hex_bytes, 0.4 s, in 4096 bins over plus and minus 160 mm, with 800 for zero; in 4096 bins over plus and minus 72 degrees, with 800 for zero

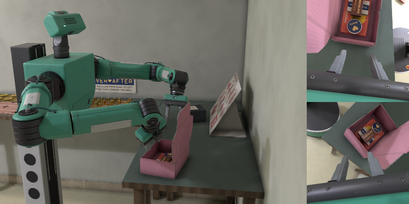R -10 525 1213, 4 79 61, 73 -44 53, 44. L 88 561 1558, -16 90 -42, -93 1 36, 52. Base. Camera 714, 0 29 96, 100 1 0

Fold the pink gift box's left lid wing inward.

7519697486F88FAAAA99D69B55E5AA8079B27F2868800800800
